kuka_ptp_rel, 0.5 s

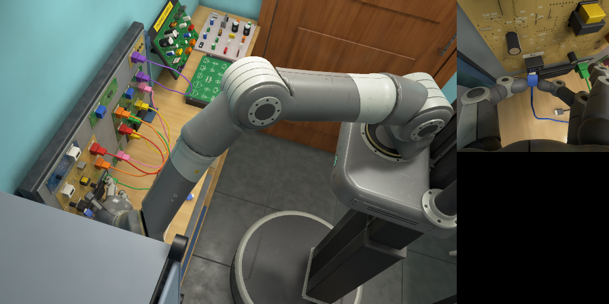R joints -30 70 12 82 88 -51 62, 727 323 959, 72 -17 -67, -23 -97 0, 14, tips 0 -21 158, 30 105 171, 0 17 160, -30 105 171. Torso joints 988. Base. Camera 342 651 1946, 8 -56 -83, -95 -31 11

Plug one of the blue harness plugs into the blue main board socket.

PTP_REL {A1 0.55, A2 -2.07, A3 -0.19, A4 2.50, A5 -2.86, A6 1.33, A7 0.31}
GRIP(0.0)
